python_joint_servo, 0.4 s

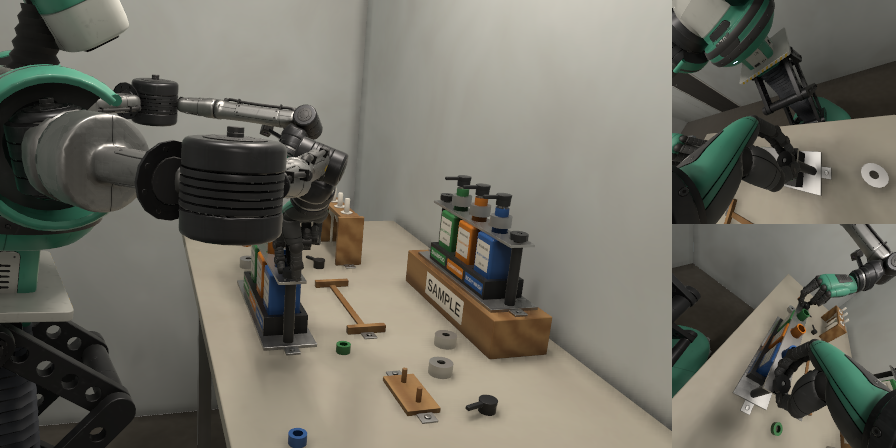R joints 106 72 -102 126 106 -52 -29, 398 -142 933, 0 0 -100, 25 97 0, 21, tips 7 28 124, 26 61 124, 6 67 125, -10 43 55, -22 42 50. L joints 98 33 -93 77 124 -103 -113, 461 129 934, -1 1 -100, 94 33 0, 18, tips 23 -30 124, 25 -60 125, 7 -66 125, -10 -43 56, -22 -42 51. Torso joints 230. Base. Camera -45 -1045 1293, 48 83 -27, 87 -49 6
right.servo_j([1.847, 1.262, -1.776, 2.192, 1.856, -0.899, -0.510])
right.gripper.move(0.021)
right.move_thumb(0.007, 0.028, 0.124)
right.move_index(0.026, 0.061, 0.124)
right.move_middle(0.006, 0.067, 0.125)
right.move_ring(-0.010, 0.043, 0.055)
right.move_little(-0.022, 0.042, 0.050)
left.servo_j([1.711, 0.573, -1.623, 1.351, 2.166, -1.806, -1.968])
left.gripper.move(0.018)
left.move_thumb(0.023, -0.030, 0.124)
left.move_index(0.025, -0.060, 0.125)
left.move_middle(0.007, -0.066, 0.125)
left.move_ring(-0.010, -0.043, 0.056)
left.move_little(-0.022, -0.042, 0.051)
torso.move(0.230)
base.move(0.000, 0.000, 0.000)

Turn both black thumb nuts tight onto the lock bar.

right.servo_j([1.854, 1.264, -1.770, 2.194, 1.853, -0.905, -0.496])
right.gripper.move(0.035)
right.move_thumb(0.011, 0.018, 0.124)
right.move_index(0.026, 0.072, 0.125)
right.move_middle(0.007, 0.075, 0.125)
right.move_ring(-0.010, 0.042, 0.057)
right.move_little(-0.021, 0.041, 0.051)
left.servo_j([1.709, 0.576, -1.618, 1.352, 2.174, -1.786, -1.932])
left.gripper.move(0.031)
left.move_thumb(0.018, -0.022, 0.124)
left.move_index(0.025, -0.072, 0.125)
left.move_middle(0.007, -0.075, 0.125)
left.move_ring(-0.010, -0.042, 0.058)
left.move_little(-0.021, -0.041, 0.051)
